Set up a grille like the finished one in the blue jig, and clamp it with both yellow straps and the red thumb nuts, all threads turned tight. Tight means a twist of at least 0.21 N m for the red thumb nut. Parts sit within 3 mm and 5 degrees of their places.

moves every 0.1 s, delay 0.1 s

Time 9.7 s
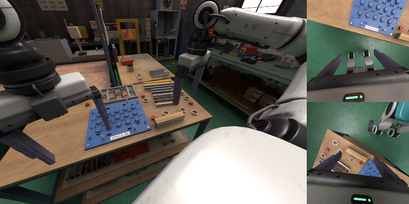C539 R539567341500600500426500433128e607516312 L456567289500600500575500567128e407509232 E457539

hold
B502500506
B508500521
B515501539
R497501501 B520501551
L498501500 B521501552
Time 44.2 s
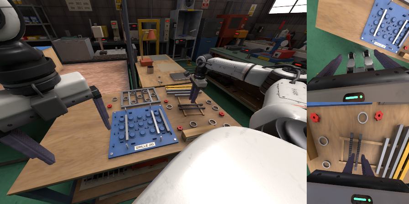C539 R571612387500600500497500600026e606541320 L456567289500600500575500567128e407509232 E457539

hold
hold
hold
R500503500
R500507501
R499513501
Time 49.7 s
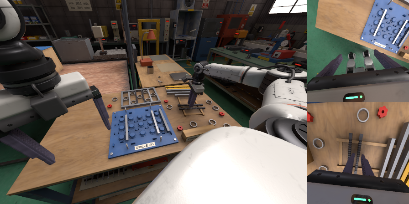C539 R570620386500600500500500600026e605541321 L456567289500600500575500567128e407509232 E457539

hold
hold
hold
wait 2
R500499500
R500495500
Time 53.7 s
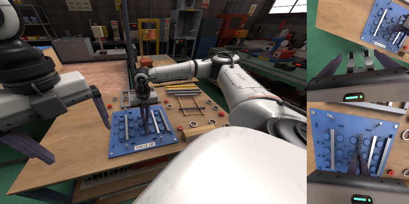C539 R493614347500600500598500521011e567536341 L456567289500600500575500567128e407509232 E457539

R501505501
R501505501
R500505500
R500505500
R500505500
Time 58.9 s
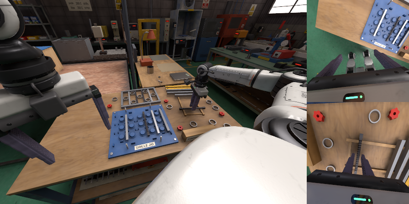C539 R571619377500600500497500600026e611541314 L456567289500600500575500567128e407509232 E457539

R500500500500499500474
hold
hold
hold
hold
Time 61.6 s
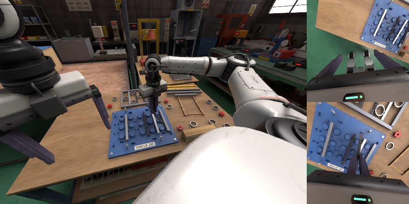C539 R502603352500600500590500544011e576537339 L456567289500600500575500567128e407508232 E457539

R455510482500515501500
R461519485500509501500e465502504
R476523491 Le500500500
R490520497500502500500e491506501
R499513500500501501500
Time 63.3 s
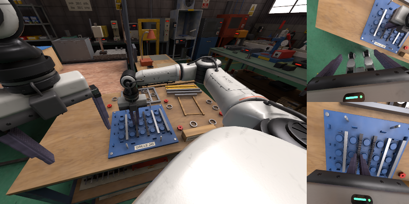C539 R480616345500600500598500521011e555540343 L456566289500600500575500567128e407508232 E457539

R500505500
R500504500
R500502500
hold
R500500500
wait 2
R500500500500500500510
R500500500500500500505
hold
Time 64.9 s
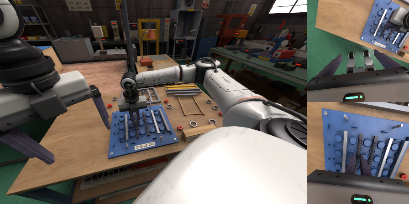C539 R480618345500600500598500521016e555540343 L456566289500600500575500567128e407508232 E457539

R505473504
R514470512500497500511
R528478523500492500500
R538488531500487500500
R543495534500482499500
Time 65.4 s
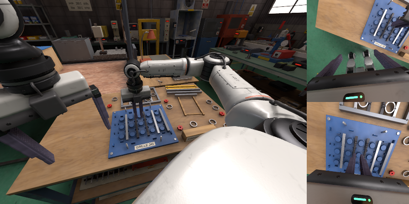C539 R487606350500600500596500527016e562537343 L456566289500600500575500567128e407508232 E457539

R543499535500478499500
R543500535500477500500
R544500536500477500500
R544500535501476500500e523498491
R543501535501476500500
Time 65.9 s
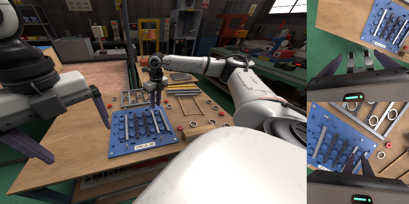C539 R511605368500600499579501561027e579538338 L456566289500600500575500567128e407508232 E457539

R543500535500476500500
R544501535500476499500
R543500535501476499500
R543500535501476499500
R543500535501476500500
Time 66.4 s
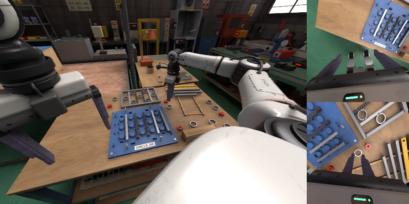C539 R535605387500600500545501590027e588539334 L456567289500600500575500567128e407509232 E457539

R543500535500477500500
R543500536500478499500
R542501535501481499500
R540502533501486500500
R535504529501491500500
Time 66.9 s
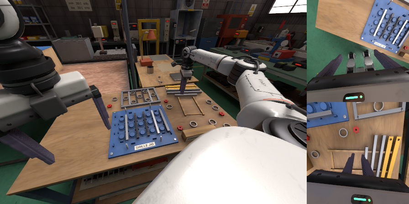C539 R559605405500600499506501600027e585539335 L456567289500600500575500567128e407509232 E457539

R523509520501495499500
R512511512
R504508506
R500504502
hold
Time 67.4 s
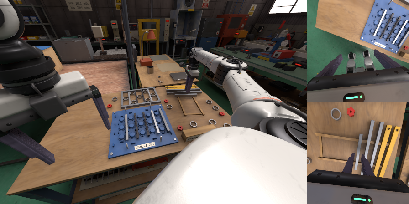C539 R570609414500600499497500600027e574541340 L456567289500600500575500567128e407508232 E457539

hold
hold
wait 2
R500503500
R500508500
R500514500
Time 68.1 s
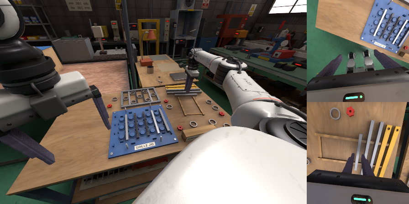C539 R570610415500600500497500600027e575541340 L456567289500600500575500567128e407509232 E457539

R499518500
R499516500
R500512500
R500507500
hold
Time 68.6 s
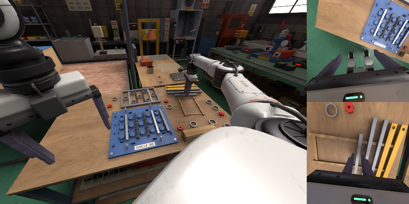C539 R570618414500600500497500600027e574544340 L456567289500600500575500567128e407509232 E457539

hold
R500500500500500500473
hold
hold
hold
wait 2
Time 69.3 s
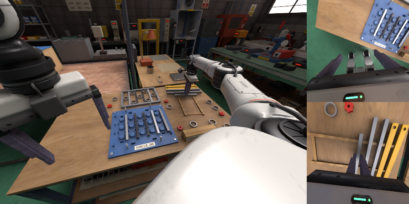C539 R570618414500600500497500600014e574545340 L456567289500600500575500567128e407509232 E457539

R500499500
R500495500
R500489500
R499478500
R497469498
R486466490500502500500
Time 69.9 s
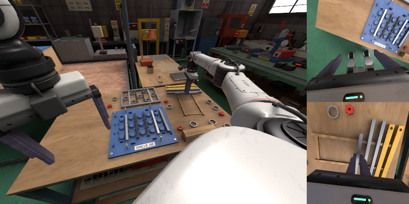C540 R570612414500600500497500600014e574543339 L456567289500600500575500567128e407509232 E457539

R473469481500505500500e525486491 Le500500500
R463480474500509500500e523490490
R457492469500512501500
R454498468500515501500
R453499468499517501500
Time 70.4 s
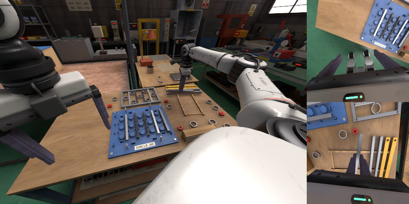C540 R552602403500600501512499599014e585537335 L456567289500600500575500567128e407509232 E457539

R453499468499519501500
R453499469499519500500
R453499469499519500500
R453499469500519501500
R454498468500519501500e485496506
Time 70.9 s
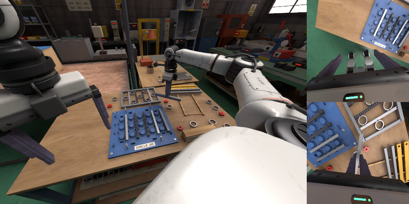C540 R527602386501600500546500589014e583538336 L456567289500600500575500567128e407509232 E457539

R454498468500519500500e481496507
R454498469500519500500e476496508
R454499469499519500500e473498508
R454498469499519501500e472496507
R454499468500519501500
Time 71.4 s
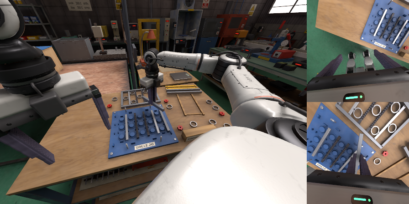C540 R501602370501600500574500567014e572536340 L456567289500600500575500567128e407509232 E457539

R455499469500519500500
R454499469500519500500
R454498469500519501500
R454498468500518501500
R455499469500515500500
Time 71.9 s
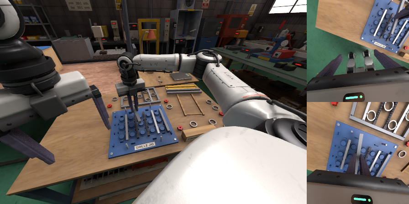C540 R473602352500600500594500534014e548535343 L456567289500600500575500567128e407508232 E457539

R455501470500512500500
R459510472500508501500
R466520476500504501500e468506493
R480523486500502500500e479507494
R492521495
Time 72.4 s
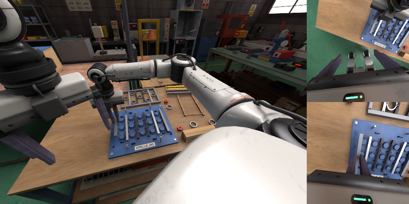C539 R454609339500600500598500521014e530537341 L456567289500600500575500567128e407509232 E457539

R499513499
R500504500
hold
hold
hold
hold
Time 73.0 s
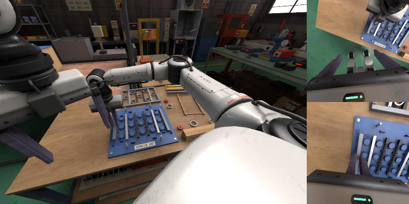C540 R453612339500600500598500521014e528538340 L456566289500600500575500567128e408508232 E457539

hold
R500500500
R500502500
R500504501
R500505501
R500505500
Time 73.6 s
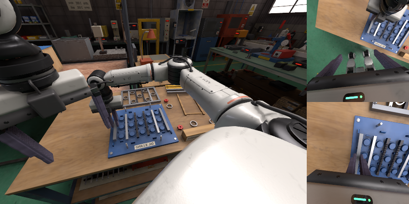C540 R453614339500600500598500521014e528539340 L456566289500600500575500567128e408508232 E457539

R500504500
R500504500
R500504500
R500503499
R500501499
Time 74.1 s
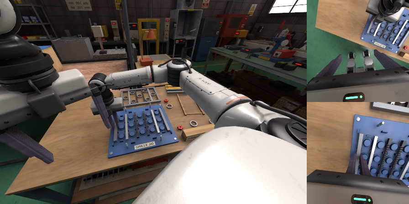C540 R453617339500600500598500521014e528540340 L456566289500600500575500567128e408508232 E457539

hold
R500500500
hold
hold
R500499500
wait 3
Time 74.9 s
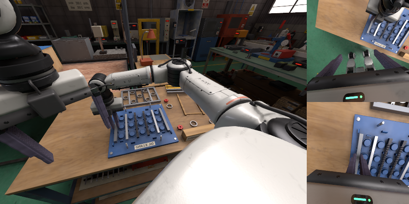C539 R453617339500600500598500521014e528540340 L456566289500600500575500567128e408508232 E457539

R500501500500500500510
R500501500500500500504
hold
hold
hold
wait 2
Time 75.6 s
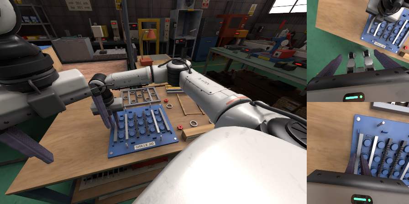C539 R453617339500600500598500521018e528540340 L456566289500600500575500567128e408508232 E457539

R500496500
R500491500
R502481501
R506472503500499500536
R518473511500495500500
R533480520500492500500
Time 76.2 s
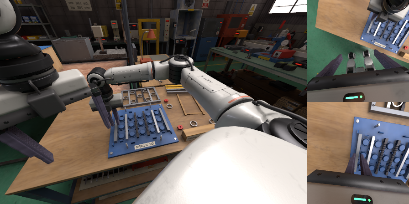C539 R454609340500600500598500522018e529537341 L456566289500600500575500567128e408508232 E457539

R543490526500488500500
R545496528500483500500
R545500528500481500500
R545500527500481499500
R546501527500481499500
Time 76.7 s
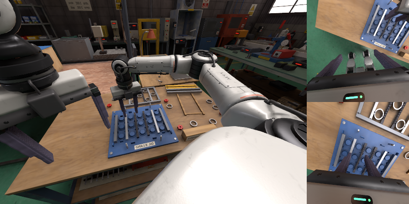C539 R479604354499600500587500549054e556536343 L456566289500600500575500567128e408508232 E457539

R546500527500481500500
R546500527500481500500
R545500528500481499500e534499492
R545501528500481499500
R545500527500481499500
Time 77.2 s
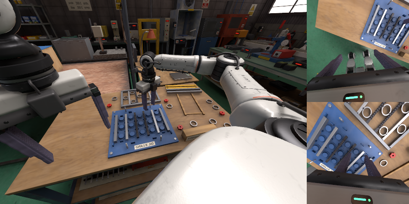C539 R501604367499600500567500574054e572536340 L456565289500600500575500567128e407508232 E457539

R546500527500482499500
R545500528500483500500
R543505527500487500500
R539511524501492499500
R526516516501496499500
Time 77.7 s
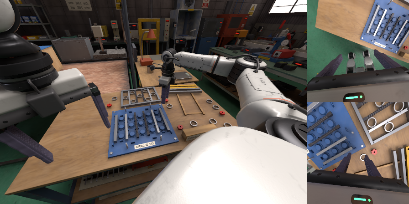C539 R526604381499600499541501591054e586538335 L456565289500600500575500567128e408508232 E457539

R512518507
R504513502
R501507501500500500500
hold
hold
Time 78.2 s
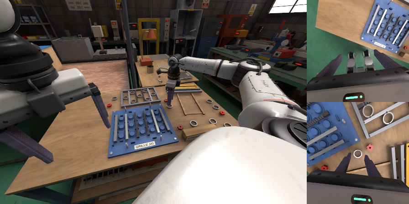C539 R534611385500600500538500593054e588540334 L456565289500600500575500567128e408508232 E457539

hold
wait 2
R500504499
R500509499
R501516500
R500521500
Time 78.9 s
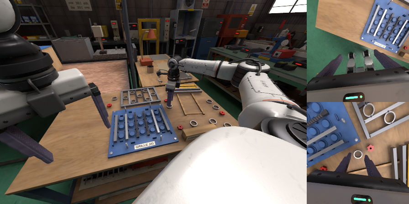C539 R534614385500600500538500593054e588540334 L456565289500600500575500567128e408508232 E457539

R500520500
R500515500
R500508500
R499504500e499498501
Re499496501
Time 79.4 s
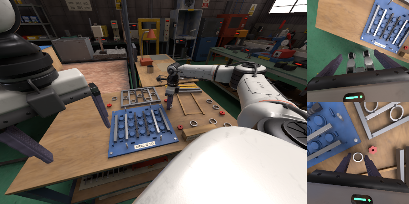C539 R534622385500600500538500593054e587542334 L456565289500600500575500567128e408508232 E457539

R500500500500500500460
R500500500500500500460
R500499500500500500460
hold
R500500500500500500460
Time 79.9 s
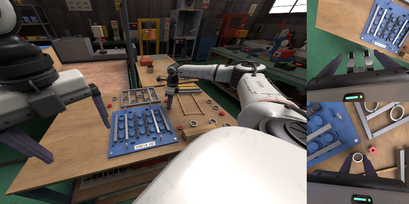C539 R534623385500600500538500593039e587542334 L456566289500600500575500567128e408508232 E457539

hold
R500499500
R500495500
R500489500
R500479500
R498470498500498500500
R488464493501492502500
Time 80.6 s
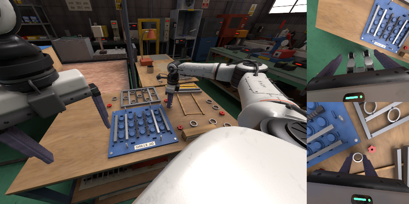C539 R534618385500600500538500593039e588541334 L456566289500600500575500567128e408508232 E457539

R477463486501485503500
R464475479500480504500
R455489473500477505500
R451498470500476506500
R451502470500477506500
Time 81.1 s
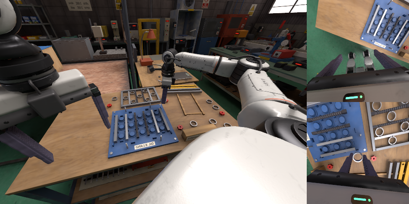C539 R519603377494600501510500600039e586538335 L456566289500600500575500567128e408508232 E457539

R455510472499481505500e480499508
R462519476499486503500
R476522486499492502500
R490522494
R498514499
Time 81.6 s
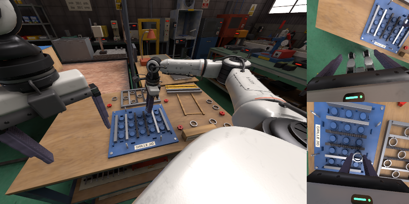C539 R497610364487599497479500598039e576539339 L456566289500600500575500567128e408508232 E457539

R500507500
hold
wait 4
R500500500
R501501500
R501503499
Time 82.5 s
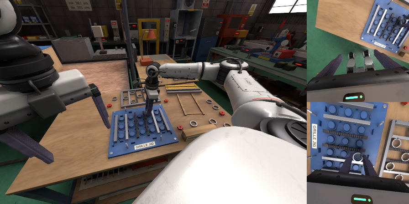C539 R496614364487599497479500598039e576541339 L456566289500600500575500567128e408508232 E457539

R500504499
R500504500
R502503501
R502502500501500499500
R501503500501500496500
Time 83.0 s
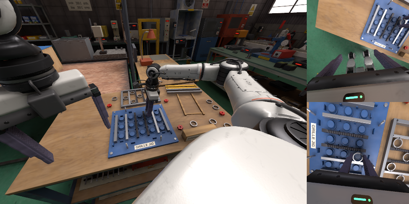C539 R497616363487599497479500598039e576541339 L456566289500600500575500567128e408508232 E457539

R500505500502500494500
R499505501502500493500
R499505500502500493500
R499503500502501494500
hold
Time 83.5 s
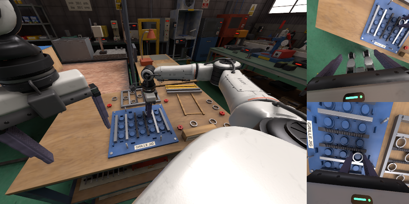C539 R497618364497600500479500598039e570541341 L456566289500600500575500567128e408508232 E457539

R500500500
hold
hold
R500500500500499500510
R500500500500499500505
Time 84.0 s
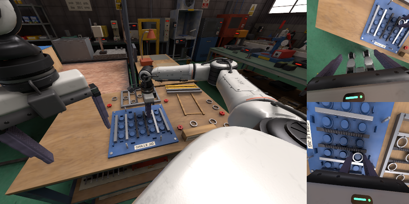C539 R497619363500600501479499598039e568541341 L456566289500600500575500567128e408508232 E457539

hold
hold
hold
hold
R500498500
R500493500
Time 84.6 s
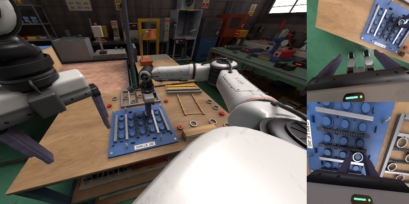C539 R497618364500600501479499598044e568541341 L456566289500600500575500567128e408508232 E457539

R501484500
R504473501
R513469504499501500510
R530474510
R544484514500501500500
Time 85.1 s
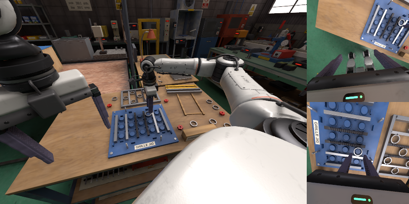C539 R501607365500600500479500598044e571538341 L456566289500600500575500567128e408508232 E457539

R550493516500501500500
R552499517500501499500
R552501517500502499500
R551500516
R551500516500502500500
